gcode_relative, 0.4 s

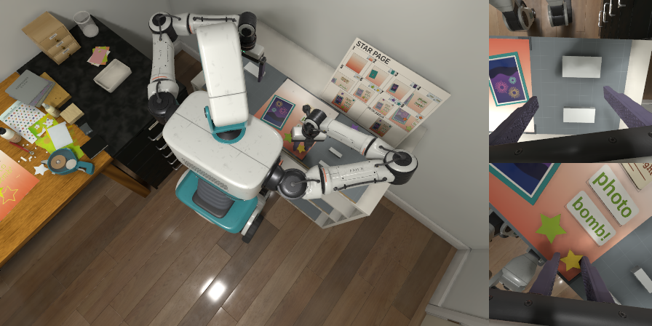R 312 -202 37, -1 0 -100, 54 -84 0, 41. L 444 168 152, 0 0 -100, -4 100 0, 128. Base. Camera -201 -217 1152, 27 16 -95, 53 -85 1

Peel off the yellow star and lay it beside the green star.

T1 G91 G1 X-0.3 Y-0.1 Z-3.8 A0.0 B0.0 C0.0 S51.3
